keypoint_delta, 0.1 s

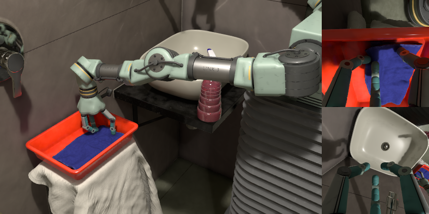R 156 385 1467, 0 100 0, -61 0 -79, 30, tips 0 -23 147, 20 12 147, -20 12 147. L -238 773 1050, 5 100 -3, 99 -5 -13, 43, tips 0 63 147, 18 -11 146, 3 2 137. Camera 1482, 0 54 84, 100 1 0

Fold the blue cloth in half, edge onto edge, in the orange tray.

R500500500503500504497500497t500500500i500500501m500500501 L500500500505500500494500501t500500500i500500500m508505491
